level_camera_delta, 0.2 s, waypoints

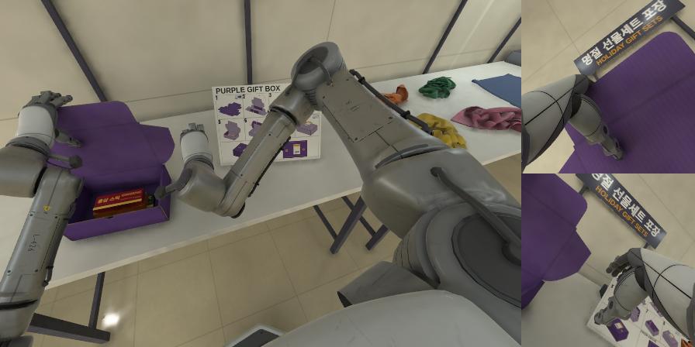R -193 393 468, -17 74 65, -19 -67 72, 86, tips 10 0 134, 25 102 136, 7 102 135, -12 102 131. L -523 312 499, -21 55 80, 15 83 -53, 104, tips 9 12 133, 25 -115 134, 6 -113 136, -12 -113 132. Base. Head -27 46. Camera 1386, 0 72 69, 100 0 0

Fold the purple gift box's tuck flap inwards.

R499501501500500500501t500500500i500500500m500500500r500500500 L502509493518500506500t500499500i500504502m500500500r500500500 B500500500 E501500
